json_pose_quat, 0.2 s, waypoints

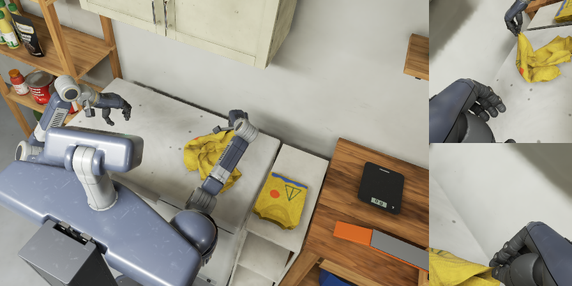R 694 -69 153, 26 16 -95, 81 50 31, 0, tips 13 42 124, 22 51 126, 2 49 125, -13 47 121, -27 49 109. L 414 282 273, 7 -5 -100, -84 54 -8, 41, tips 15 -19 124, 21 -75 125, 4 -75 125, -13 -76 121, -28 -78 109. Base. Camera -224 -374 1211, 59 24 -77, 44 -90 5
{"right": {"position": [0.694, -0.069, 0.153], "rotation": [0.077, 0.480, 0.863, 0.135], "gripper": 0.000, "thumb": [0.013, 0.042, 0.124], "index": [0.022, 0.051, 0.126], "middle": [0.002, 0.049, 0.125], "ring": [-0.013, 0.047, 0.121], "little": [-0.027, 0.049, 0.109]}, "left": {"position": [0.414, 0.282, 0.273], "rotation": [0.018, -0.477, 0.878, -0.037], "gripper": 0.041, "thumb": [0.015, -0.019, 0.124], "index": [0.021, -0.075, 0.125], "middle": [0.004, -0.075, 0.125], "ring": [-0.013, -0.076, 0.121], "little": [-0.028, -0.078, 0.109]}, "base": [0.000, 0.000, 0.000]}

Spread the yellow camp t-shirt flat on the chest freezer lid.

{"right": {"rotation": [0.077, 0.480, 0.863, 0.137], "thumb": [0.019, 0.074, 0.108], "index": [0.019, 0.030, 0.116], "middle": [0.005, 0.039, 0.120], "ring": [-0.013, 0.048, 0.122]}}
